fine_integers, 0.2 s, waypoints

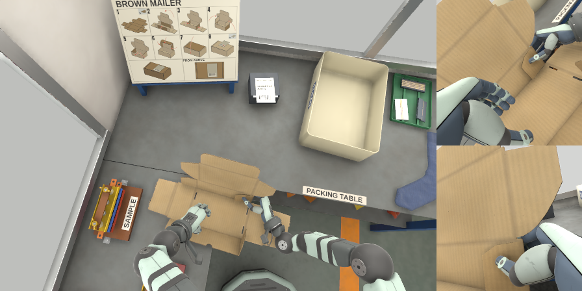R 584 83 870, 44 84 -33, 89 -37 25, 0, tips 17 38 101, 16 53 105, 4 48 103, -10 48 102. L 509 235 939, -12 -16 -98, -86 51 2, 42, tips 13 -13 105, 18 -68 105, 4 -68 105, -10 -68 102. Base. Camera 458 186 1827, 33 -2 -94, -8 -100 0
58397,8326,86977,-17471,-14066,-14614,0,1668,3813,10068,1554,5257,10466,418,4806,10340,-1012,4804,10219,50874,23474,93903,14707,-25607,1193,4246,1274,-1284,10462,1761,-6755,10538,374,-6826,10525,-1014,-6836,10210,0,0,0

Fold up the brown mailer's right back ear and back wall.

59550,7962,86849,-17537,-14141,-14616,0,730,5720,8959,1684,3045,9460,439,4260,10028,-1014,4797,10221,51760,23334,94273,14945,-25069,1865,4059,1289,-1196,10459,1759,-6713,10534,373,-6678,10525,-1018,-6811,10209,11,-9,0
